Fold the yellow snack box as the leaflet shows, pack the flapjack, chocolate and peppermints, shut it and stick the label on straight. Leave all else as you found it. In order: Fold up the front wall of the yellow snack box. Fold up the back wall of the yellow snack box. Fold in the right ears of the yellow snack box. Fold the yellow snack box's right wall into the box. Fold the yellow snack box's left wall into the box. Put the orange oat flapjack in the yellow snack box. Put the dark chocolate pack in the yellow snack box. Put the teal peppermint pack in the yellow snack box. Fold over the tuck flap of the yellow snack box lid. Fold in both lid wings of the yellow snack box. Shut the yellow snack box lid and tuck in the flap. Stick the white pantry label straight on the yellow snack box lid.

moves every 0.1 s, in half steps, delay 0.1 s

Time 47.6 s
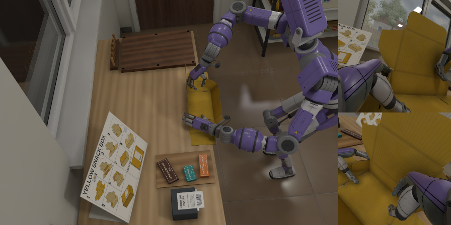C553 R520833551515597483404510475049t515517624i521580625m504583625r488585622e579773627 L512849505465549580589543512088t522504625i520401625m504400626r488400622e620831449

R475502618453520498500t500492500e580522599 Lt475506495
R472516603453520498500 Lt474505495
R468532579454520500500 Lt473505495i502503501
R461550561456518501500 Lt472506495
R464556545462516500500
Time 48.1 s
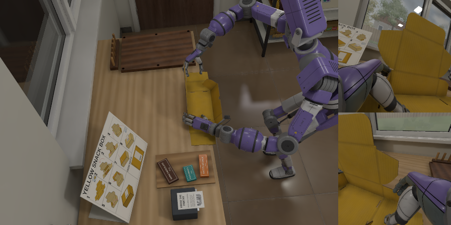C553 R513838574508581442401503489060t515510624i521584626m504584625r488585622e594782643 L512849505465549580590543513089t520504625i520401625m504400626r488400622e620831448

R471548533470514499500 Lt472507494
R481532521480510499500 Lt473507494
R491516508492506501500 Lt473508493
Lt472508493i502502500
Lt470507493
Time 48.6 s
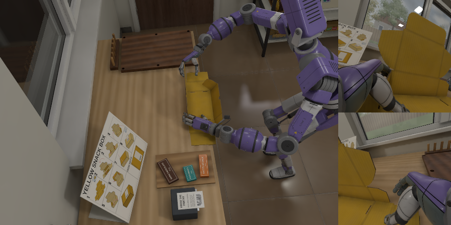C553 R508845579503571430400501497060t515510624i521584626m504584625r488585622e596791643 L512849505465549580590543513089t520505625i521401625m504400626r488400622e620831448

Lt469507492
Lt469508492
R497502498 Li502500501
R495506478500496500500
R495512458500490500500 Lt470509492i502500501
R511514457500490500500
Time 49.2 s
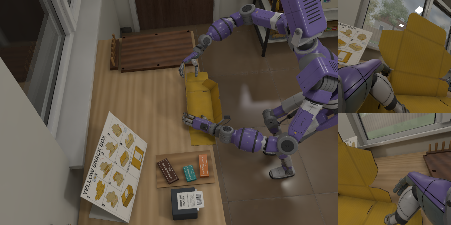C553 R508846574505571430400501493060t515510624i521584626m504584625r488585622e594792640 L512849505465548580590542514090t520505625i521400626m504400626r488400622e620831447

R529510470500492500500 Lt470509492
R544506474 Li502503500
R549504467498496499500e512480514 Lt471508492
R539504457498500499500 Li502503500
R521504451501504498500 Lt471509492i502501500
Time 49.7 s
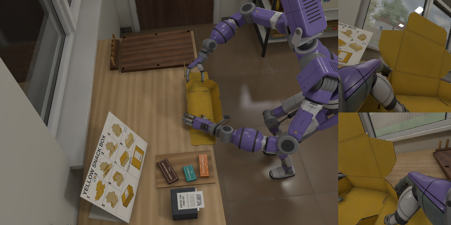C553 R518847565508571430400501490060t515510624i520585626m504584625r488585622e596789642 L512849505465548580590542514089t520505625i521402626m504400626r488400622e620831448

R516504444501506498500e478484485 Lt472510493i502500500
R511502435500506500500i501499500e484512482 Lt473510493
R508502429500506500500 Lt472510492
R505502435500504500500 Lt473510493i502499500
R501502450500504500500 Lt472510492
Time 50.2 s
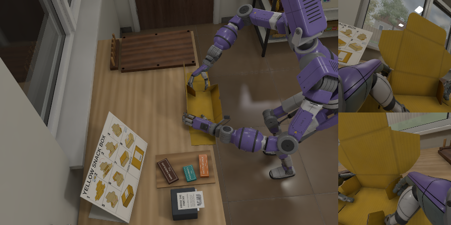C553 R521847550504571430400501495059t515510624i521583625m504584625r488585622e592792638 L512849505465549580590542513089t520505625i521401625m504400626r488400622e620831448

R499504469 Lt470510492
R498502493 Lt470510491
R496498530t501499500
R494494562 Lt470509491i501501500
R494492585500502500500i500501500 Lt472510492
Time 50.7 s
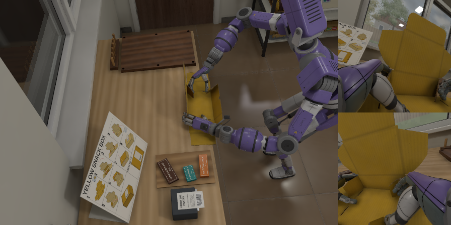C553 R521847552504571430400501496059t515510624i521583626m504584625r488585622e593792639 L512849505465548580590542513090t520505625i521401625m504400626r488400622e620831448

R497490590498504499500t500499500e530454539
R515494571497512500500 Li502500500
R534496545496520502500
R545500533496524499500 Lt472509492
R554498532496530499500 Lt473509492
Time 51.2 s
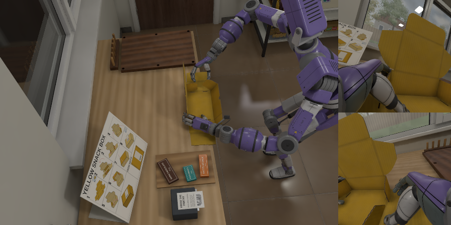C553 R527845569494569428400501509061t515509624i521584626m504584625r488585622e606790650 L512849505465549580590542513089t520505625i521401625m504400626r488400622e620831448

R568500534494540501500 Lt474509493
R573502530492544504500 Lt477509493
R570506525489546504500 Lt479510494
R562514519489546504500
R556524514491546505500 Lt479510494i502501501
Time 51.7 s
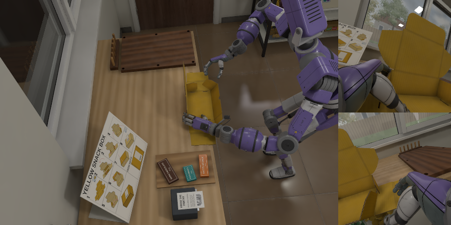C553 R544846577464564432412501547061t515509624i521584626m504584625r488585622e625795656 L512849505465549580590543513089t521505625i521400625m504400626r488400622e620831448

R545526510491542505500 Lt480510495
R538526507492534504500e512538489 Lt481511495
R523518503495522503500e505526491 Lt482511495
R510510500 Lt484511495i501503501
Lt485511495
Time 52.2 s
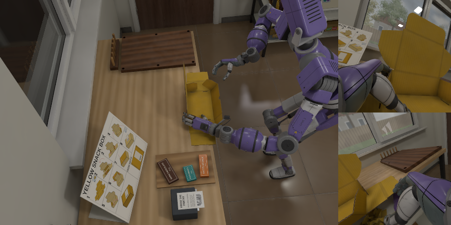C553 R552850579444558440427501568061t515509624i521584626m504584625r488585622e628802654 L512850505465549580589543513091t523505624i522399625m504400626r488400622e620831449

Lt486511495
Li500504500
R498516499
R497542498 Lt486511495i500504500
R492556497 Lt488511496
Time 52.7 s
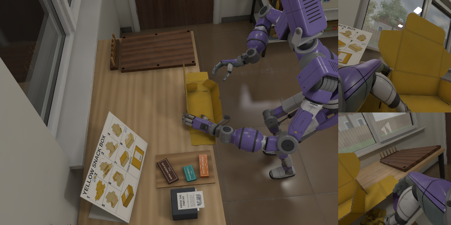C553 R552854579445558440427501568061t515509624i521584626m504584625r488585622e628804653 L512850505465549580589544513089t524505624i521402625m504400626r488400622e620832449

R487556494
R474540487 Lt488511496i500501501
R462518480
R457492481503500500500
R463472486506498499500e469500491
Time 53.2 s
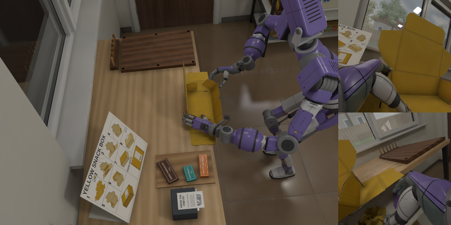C553 R544862575445558440427500568061t515509624i521584626m504584625r488585622e625813647 L512850505464549579589544512090t524505624i521400625m504400626r488400622e620832449

R475454490513494500500e470482502
R486436492522490502500e474472507
R494430485530488501500
R499436476536488503500
R502446468539488508500 Li501504501
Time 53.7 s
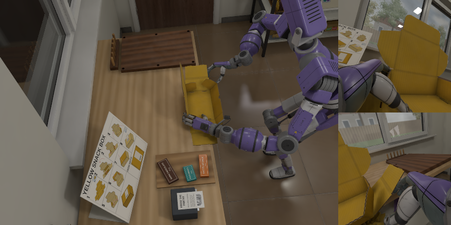C553 R541847572449570450422486560060t515509624i521584626m504584625r488585622e618809647 L512850505464549579589544513092t526507624i521399625m504400626r488400622e621832449

R507458465540486511500
R507470465536484513500 Li501505501
R506482469527478514500
R505488471523480513500e485500493
R505490471523488510500
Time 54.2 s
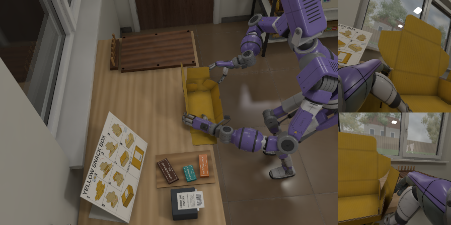C553 R543839564447577464417461540061t515509624i521584625m504584625r488585622e612811643 L512850505464549580589544513092t526507623i521401625m504400626r488400622e620832449

R503492467519500508500
R504496470513514506500
R502496478508516503500
Rt500501500 Li500502501
Lt486509496
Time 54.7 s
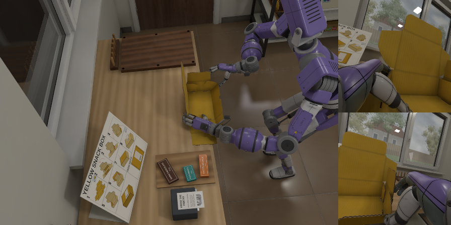C553 R543838558441577476421453540061t515509624i521585625m504584625r488585622e606819633 L512850505465549580589544513092t526507623i521401625m504400626r488400622e620832449

R500502500
hold
R491498498505500504500i501499499 L508520503
R478494495511498512500
R469490494513496518500 L509522505496502505500
R467490494513496518500
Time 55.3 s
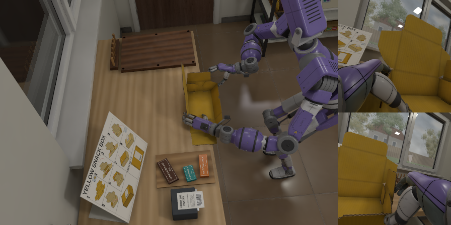C553 R540837558437575480424447537060t515509624i521584625m504584625r488585622e605819632 L512850505464549579589544513092t526507623i521400626m504400626r488400622e621833450

R474492494513492516500i500500501 L511524506495500503500
R481494495511488512500e493482509 L511524506495500503500i500504500
R488498496509484507500t500501500i500501501
R494500495508480503500
R497500495506478502500 Li501501501
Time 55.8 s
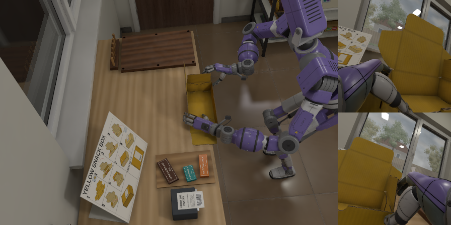C553 R535835556431570480428435523061t515509624i521584626m504584625r488585622e604815635 L512850505463548579588546513089t526505624i521403625m504400626r488400622e622833450

R497498495504480501500 L507524508
R497500495504486501500t499501500 Li501501501
hold
Rt500502500 Li500503500
R498500499500498500500
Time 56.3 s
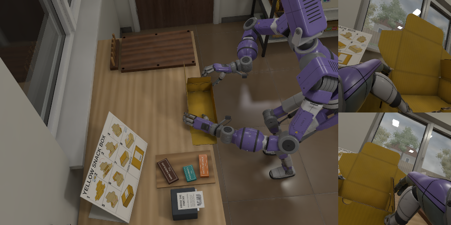C553 R535835556433570475426434512061t515509624i520584626m504584625r488585622e605812638 L512850505463548579588546513090t526505624i521400626m504400626r488400622e622833450

hold
Ri502500499 Li501501500
hold
R497500495502494497500t500502500
R493502492506484492500
